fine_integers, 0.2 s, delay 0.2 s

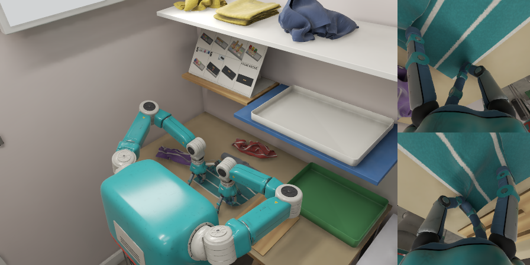R 365 -18 19, 0 0 -100, 0 -100 0, 0, tips 0 -6 122, 75 0 122, 0 4 118, -75 0 122. L 372 179 19, 0 0 -100, 0 -100 0, 0, tips 0 8 126, 87 0 116, 0 2 124, -89 0 115. Base. Camera -340 -722 1153, 51 62 -59, 73 -68 -8
36451,-1832,1912,-31412,-53,-59,0,0,-630,12158,7524,0,12221,0,385,11847,-7505,0,12197,37211,17871,1944,31402,-10,-8,0,0,838,12636,8713,0,11602,0,195,12437,-8878,0,11477,0,0,0

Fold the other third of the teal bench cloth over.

36403,-1824,2430,-31407,-50,-53,0,0,664,11306,7513,0,12229,0,-1062,10825,-7523,0,12139,37167,17815,2479,31458,87,-31,0,0,139,12336,8023,0,12002,0,96,12536,-8181,0,11939,-5,0,0
